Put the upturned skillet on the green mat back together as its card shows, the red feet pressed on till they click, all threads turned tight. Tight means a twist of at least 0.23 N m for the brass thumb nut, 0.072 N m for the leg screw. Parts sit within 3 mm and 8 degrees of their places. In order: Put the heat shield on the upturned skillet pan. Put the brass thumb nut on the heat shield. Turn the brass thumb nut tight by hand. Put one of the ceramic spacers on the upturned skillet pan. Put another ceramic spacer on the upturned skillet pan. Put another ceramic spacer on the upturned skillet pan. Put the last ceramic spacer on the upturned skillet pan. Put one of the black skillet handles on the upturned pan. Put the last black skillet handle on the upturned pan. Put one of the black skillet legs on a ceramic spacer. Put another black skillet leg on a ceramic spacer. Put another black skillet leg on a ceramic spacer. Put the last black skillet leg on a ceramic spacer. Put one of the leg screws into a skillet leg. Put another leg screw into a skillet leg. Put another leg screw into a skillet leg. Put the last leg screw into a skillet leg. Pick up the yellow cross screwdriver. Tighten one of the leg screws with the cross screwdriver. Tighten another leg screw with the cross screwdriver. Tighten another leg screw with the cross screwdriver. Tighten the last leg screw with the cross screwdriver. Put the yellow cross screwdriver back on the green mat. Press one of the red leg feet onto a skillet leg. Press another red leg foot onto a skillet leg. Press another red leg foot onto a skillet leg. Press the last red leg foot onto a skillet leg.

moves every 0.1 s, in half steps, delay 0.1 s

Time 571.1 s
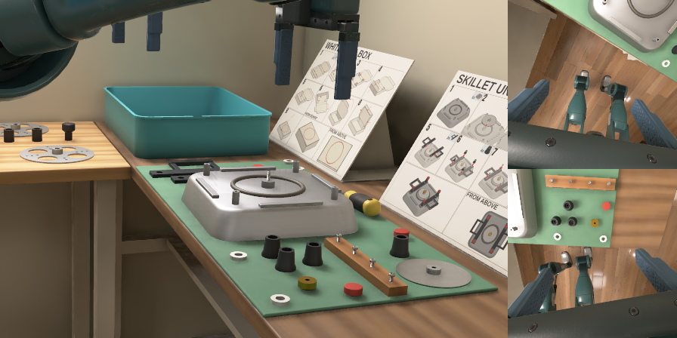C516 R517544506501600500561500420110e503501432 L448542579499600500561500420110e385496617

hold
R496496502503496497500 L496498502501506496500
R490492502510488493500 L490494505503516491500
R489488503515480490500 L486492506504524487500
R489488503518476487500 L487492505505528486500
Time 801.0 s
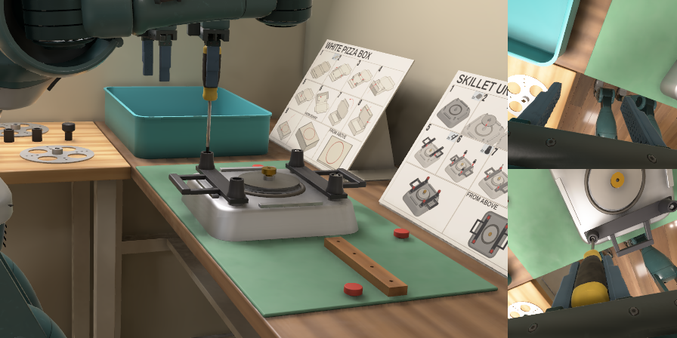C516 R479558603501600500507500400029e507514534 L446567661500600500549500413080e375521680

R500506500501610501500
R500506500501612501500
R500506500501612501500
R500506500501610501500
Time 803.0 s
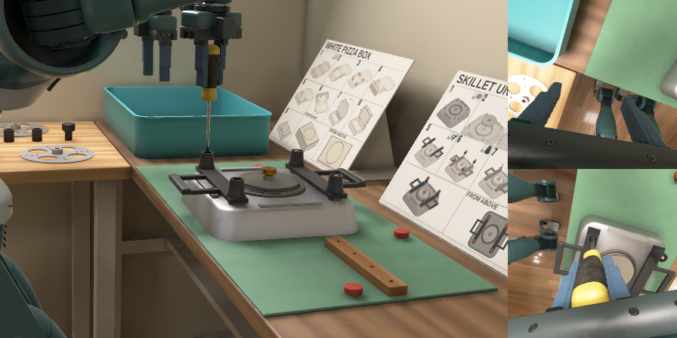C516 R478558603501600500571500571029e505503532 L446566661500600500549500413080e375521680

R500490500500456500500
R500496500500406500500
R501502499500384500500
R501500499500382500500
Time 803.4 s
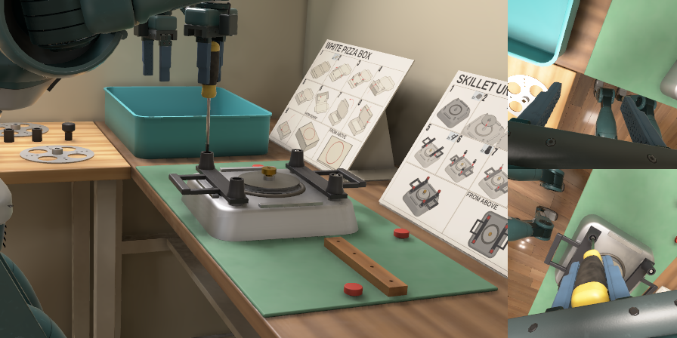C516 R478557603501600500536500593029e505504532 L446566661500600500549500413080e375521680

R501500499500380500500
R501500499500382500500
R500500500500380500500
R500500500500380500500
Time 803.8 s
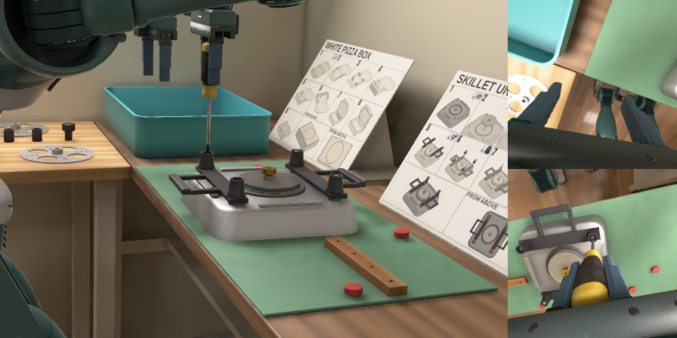C516 R479557603501600500451500587029e506507532 L446566661500600500549500413080e375521680

R501500501500380500500
R501500501500380500500
R500500500500380500500
R500498500500380500500
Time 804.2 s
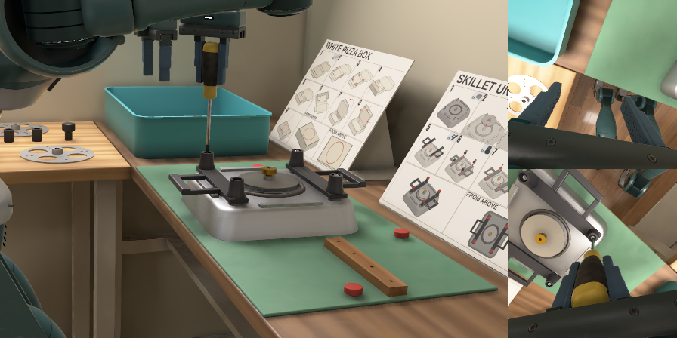C516 R479557603501600500401501516029e506510533 L446567661500600500549500413080e375521680

R501500501500380500500
R501500501500382500500
R501500501500380500500
R499500501500380500500
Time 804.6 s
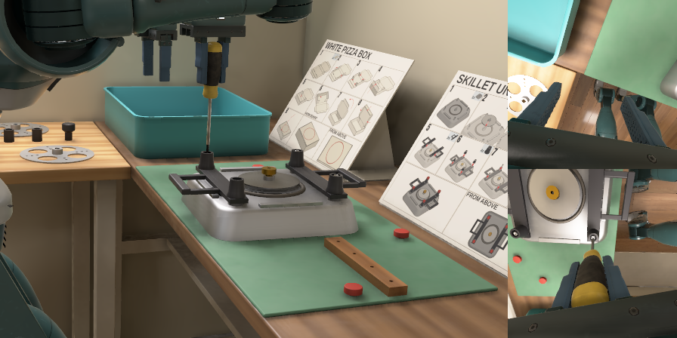C516 R479557603501600500426501433029e507512533 L446567661500600500549500413080e375521680

R499500501500380500500
R499500501500378500500
R499500501500380500500
R500502500500380500500
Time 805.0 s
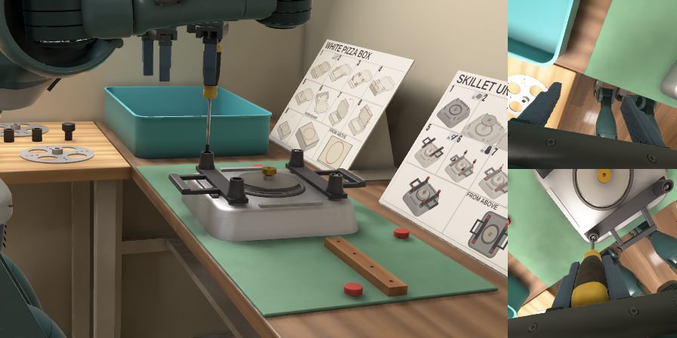C516 R479557603500600501506501400029e507514534 L446567661500600500549500413080e375521680

R500502500500380500500
R499502499499388499500
R499506499499430499500
R499510501500482500500
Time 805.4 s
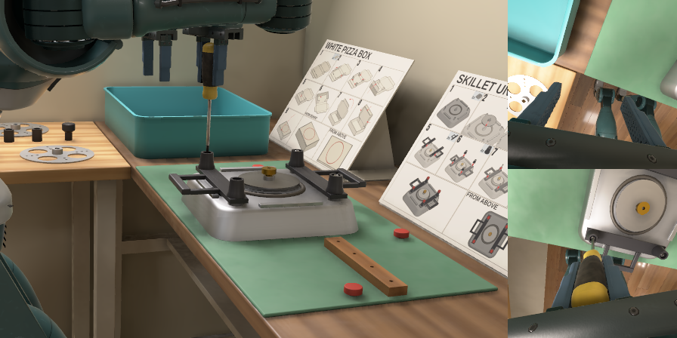C516 R478558603501600500577500437029e507516534 L446567661500600500549500413080e375521680

R500508500500544500500
R501506501500584500500
R501506501501566501500
R500506500501528501500
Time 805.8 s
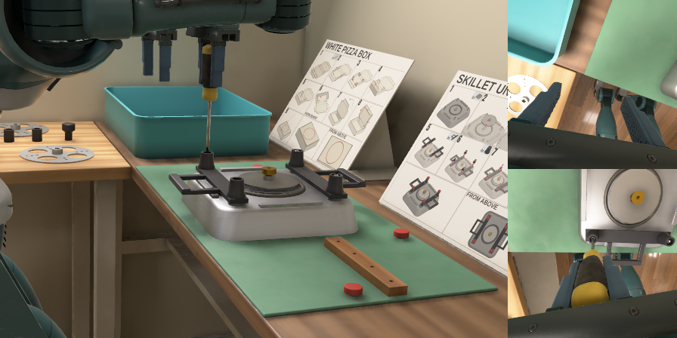C516 R479558603501600500552500415029e507516534 L446567661500600500549500413080e375521680

hold
hold
R500506500500550500500
R500506500500600500500
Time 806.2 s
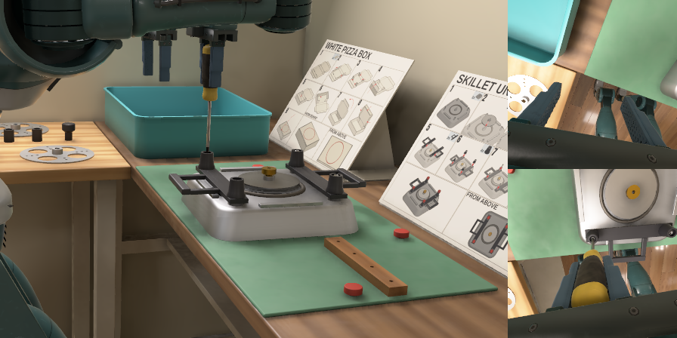C516 R479558603501600500544500410029e507516534 L446567661500600500549500413080e375521680

R500506500501620501500e501490496
R500506500501622501500
R500506500501622501500
R500506500501622501500
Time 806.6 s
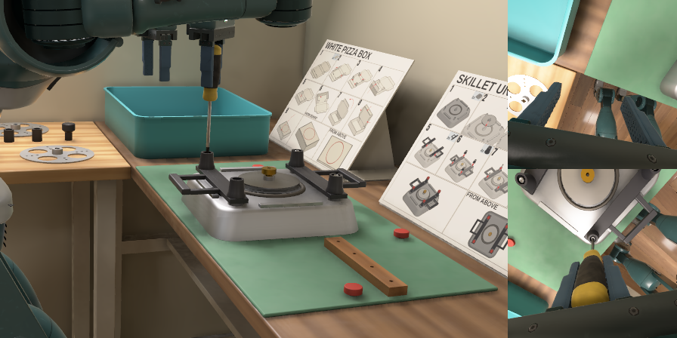C516 R479558603501600500460501409029e507514534 L446566661500600500549500413080e375521680

R500506500501622501500
R500506500501624501500
R500506500500622500500
R500506500500622500500
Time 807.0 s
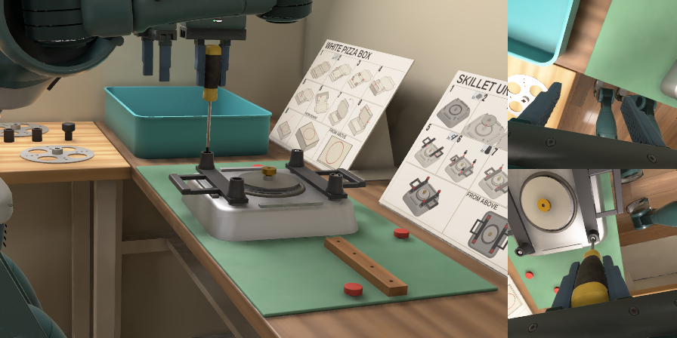C516 R479558603501600500403501474029e507513533 L446567661500600500549500413080e375521680

R500506500501622499500
R499506499501622499500
R500506500500622500500
R499506501500624500500
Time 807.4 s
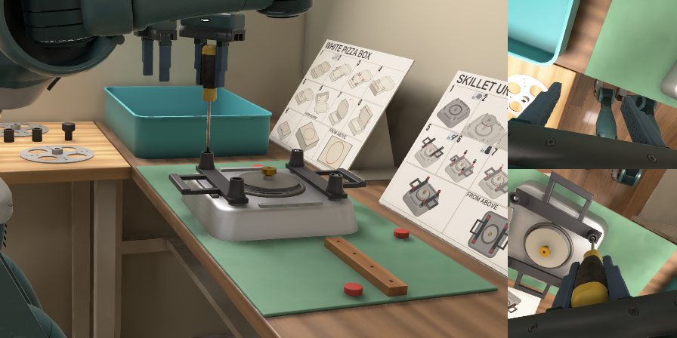C516 R478558603501600500419501559029e507511533 L446566661500600500549500413080e375521680

R499506501500622500500
R499506501501622499500
R500504500500622500500e498484496
R500504500500622500500
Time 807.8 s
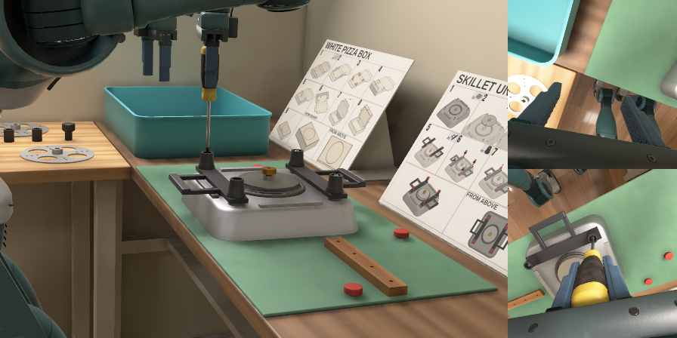C516 R478559603501600500495500600029e506509533 L446566661500600500549500413080e375521680

R499504501500622500500
R499504501500614500500
R500496500500574500500
R500490500500520500500
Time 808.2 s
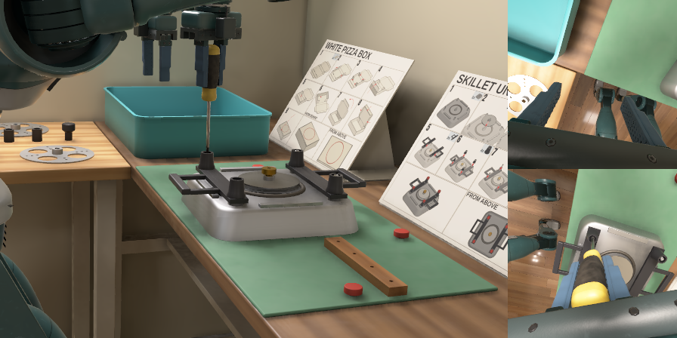C516 R478559603501600500570500571029e506505533 L446566661500600500549500413080e375521680

R500490500500456500500
R500496500500406500500
R500502500500384500500
R501500499500382500500
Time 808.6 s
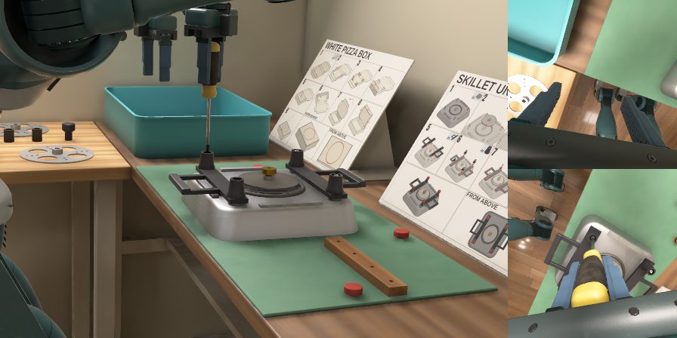C516 R478557603500600500535500594029e506505533 L446566661500600500549500413080e375521680

R501500499500382500500
R501500499500380500500
R501500499500380500500
R500500500500378500500
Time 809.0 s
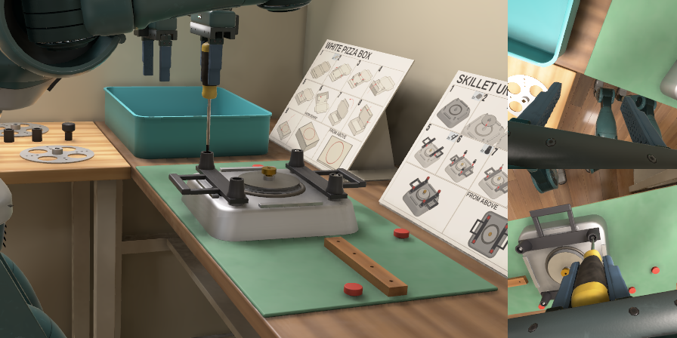C516 R479557603501600500450500587029e506509533 L446566661500600500549500413080e375521680

R501500501500380500500
R501498501500382500500
R501500501500380500500
R500500500500380500500
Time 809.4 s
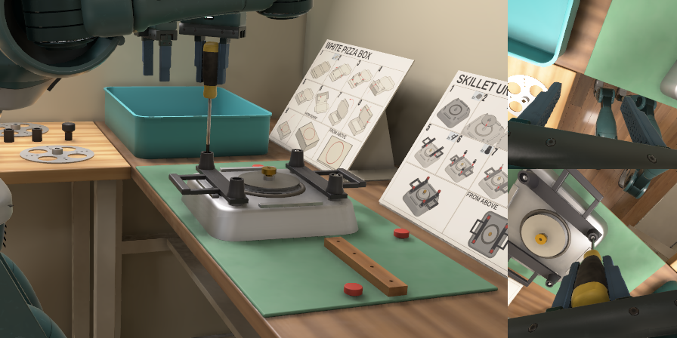C516 R479557603501600500401501515029e507511533 L446567661500600500549500413080e375521680

R500500500500380500500
R501500501500380500500
R500500503500380500500
R499500501500380500500
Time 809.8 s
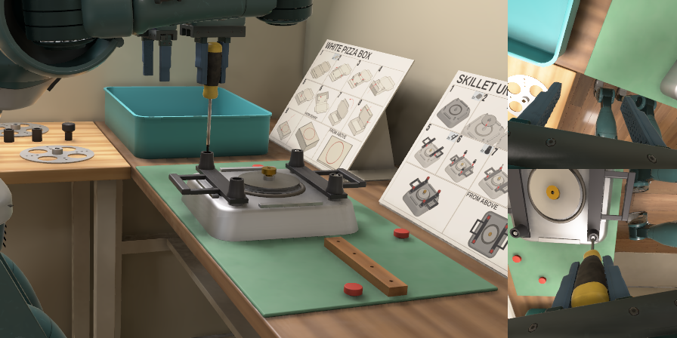C516 R479557603501600500426501433029e507513533 L446567661500600500549500413080e375521680

R499500501500380500500
R500500500500380500500
R500500500500380500500
R500502500500380500500
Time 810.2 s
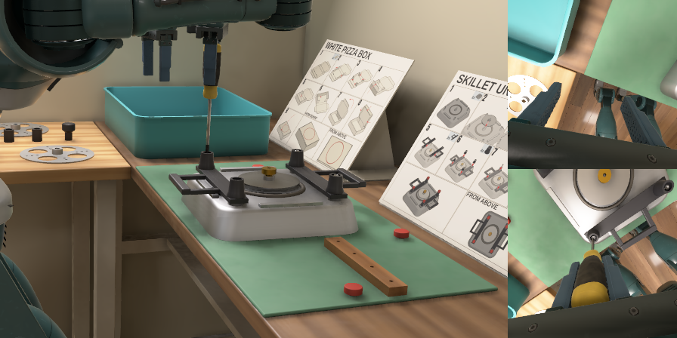C516 R479557603500600501506501400029e507515534 L446567661500600500549500413080e375521680

R499502501500382500500
R497502500500388500500
R497506500499428499500
R500510500499482499500
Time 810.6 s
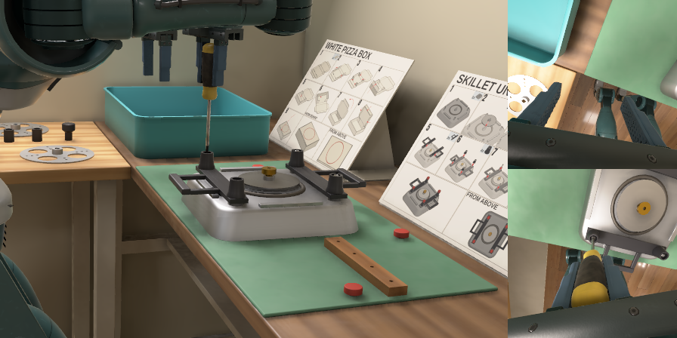C516 R478558603500600501578500437029e507517534 L446567661500600500549500413080e375521680

R500508500500544500500
R501506501501586501500
R501506501501566501500
R500506500501526501500
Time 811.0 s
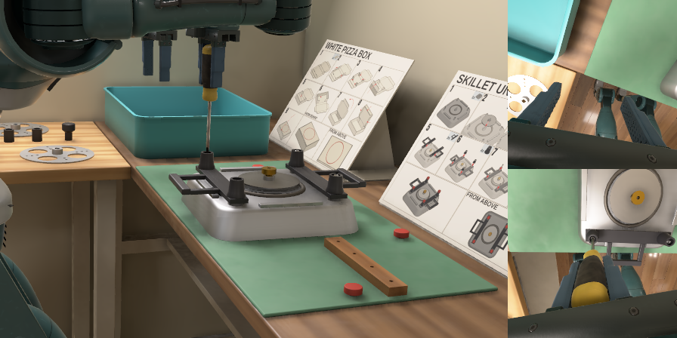C516 R479559603501600500552500415029e507517534 L446567661500600500549500413080e375521680

hold
hold
R500506500500546500500
R501506501500592500500
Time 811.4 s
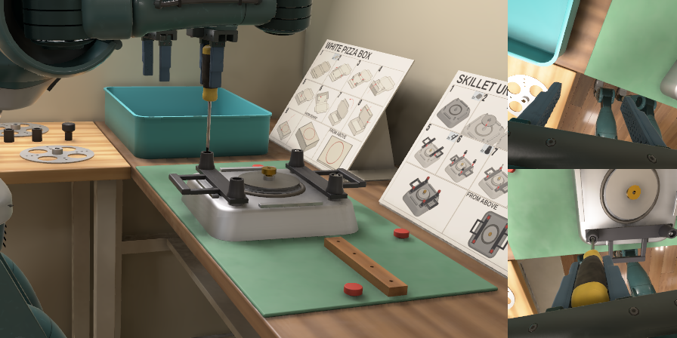C516 R479559603501600500545500411029e507517534 L446567661500600500549500413080e375521680

R501506501500610500500
R500506500501610501500
R500506500501612501500
R500506500501612501500
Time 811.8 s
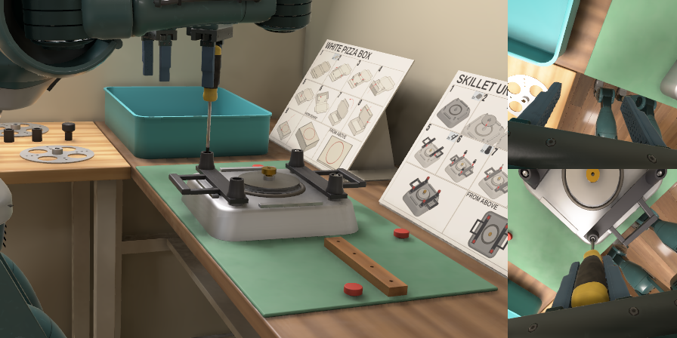C516 R479559603501600500468500405029e507516534 L446567661500600500549500413080e375521680

R500504500501612501500
R500504500501612501500
R500504500500610500500e501492496
R500504500500612500500
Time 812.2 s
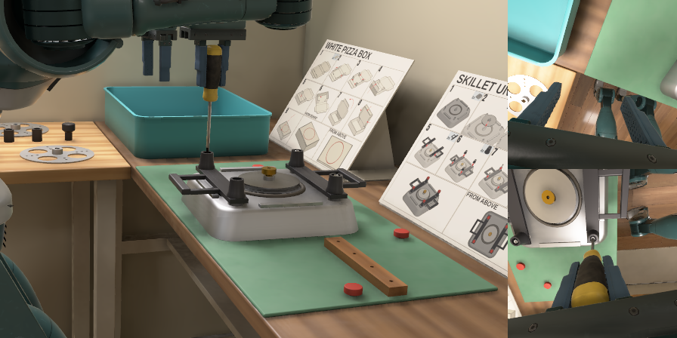C516 R479559603501600500409500458029e507515534 L446566661500600500549500413080e375521680

R499504499501612499500
R499504499501612499500
R500504500501612501500
R500504500501610501500
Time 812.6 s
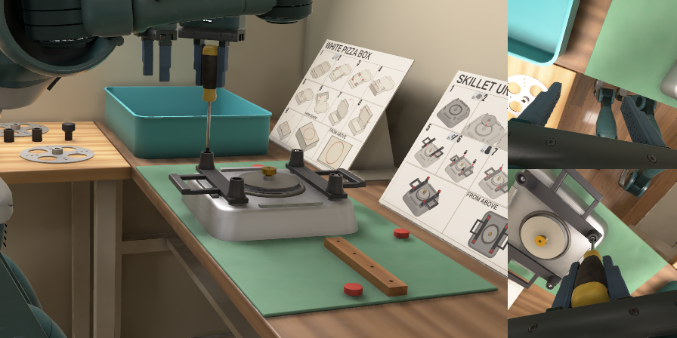C516 R479559603501600500407501538029e507513533 L446567661500600500549500413080e375521680

R499504501500612500500
R499504501500612500500
R499504501500610500500
R499504501500612500500
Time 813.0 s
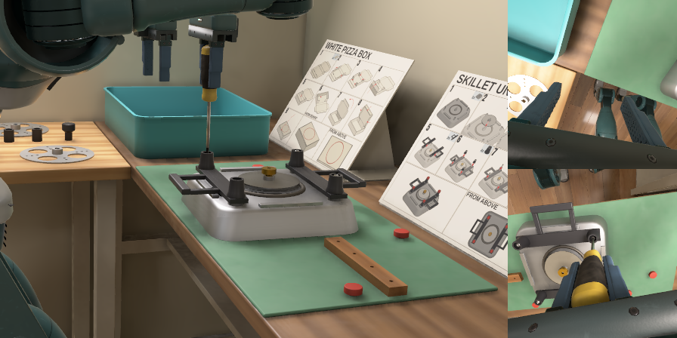C516 R478559603500600500464500593029e507511533 L446567661500600500549500413080e375521680

R499504501500612500500e497484500
R499504501500612500500
R500504500500610500500
R500504500500604500500
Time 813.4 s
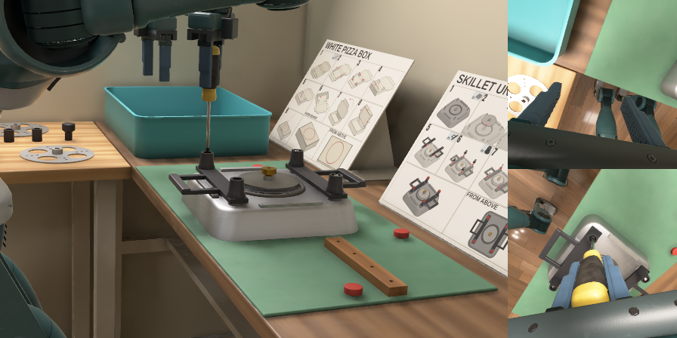C516 R478559603500600500543500590029e506508533 L446567661500600500549500413080e375521680

R500496500500566500500
R500490500500518500500
R500490500500456500500
R500496500500408500500
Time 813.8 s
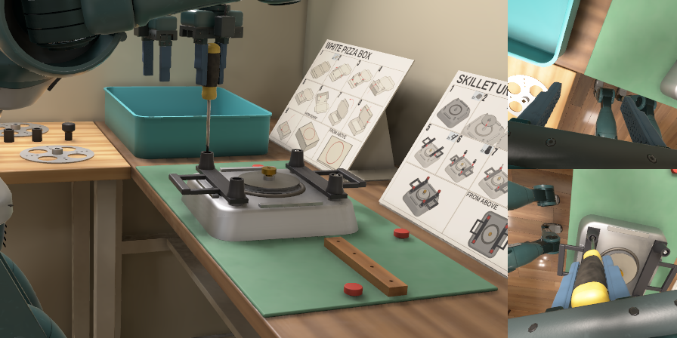C516 R478558603500600500569500572029e506506533 L446567661500600500549500413080e375521680

R501500499500386500500
R501500499500380500500
R501500499500380500500
R500500500500380500500
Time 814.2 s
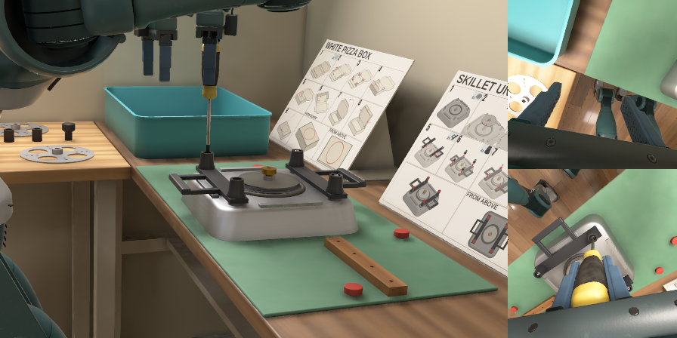C516 R478557603501600500493500600029e506509533 L446566661500600500549500413080e375521680

R500500500500380500500
R500500500500382500500
R503500500500378500500
R501500501500380500500
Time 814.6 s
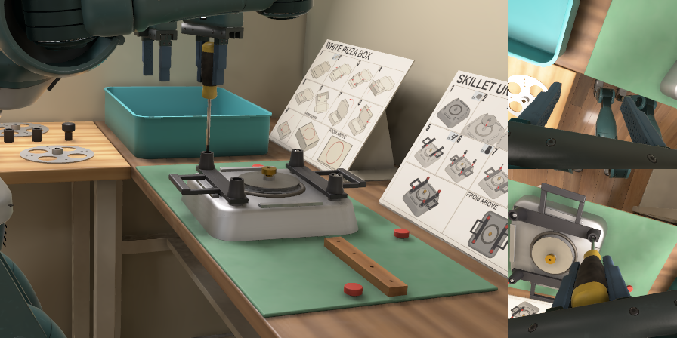C516 R479557603501600500418501557029e507511533 L446566661500600500549500413080e375521680

R501500501500382500500
R500500500500380500500
R500500500500380500500
R501500501500378500500
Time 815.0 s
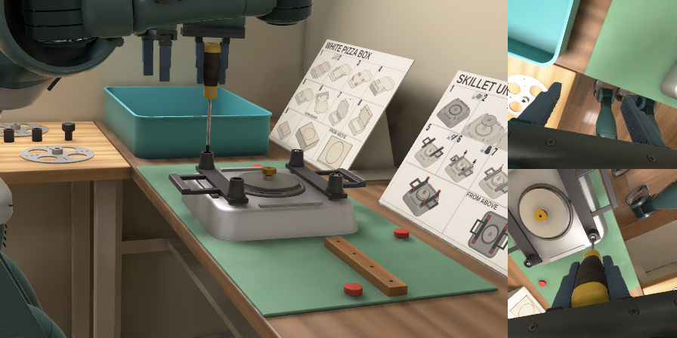C516 R479557603501600500404501472029e507513533 L446567661500600500549500413080e375521680

R500500503500378500500
R499500501500380500500
R500500500500380500500
R500500500500382500500
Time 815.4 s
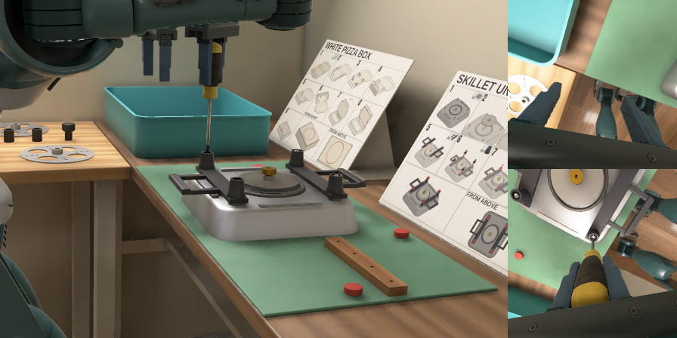C516 R479558603501600501463501407029e507515534 L446567661500600500549500413080e375521680

R500500500500380500500
R499502501500380500500
R499502501499380499500
R497502500499388499500
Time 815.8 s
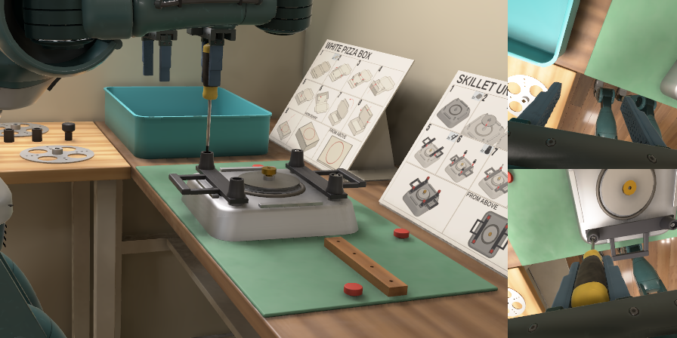C516 R479558603500600501548501412029e507517534 L446567661500600500549500413080e375521680

R497504500500430500500
R500508500500482500500
R501508501500544500500
R501506501500584500500
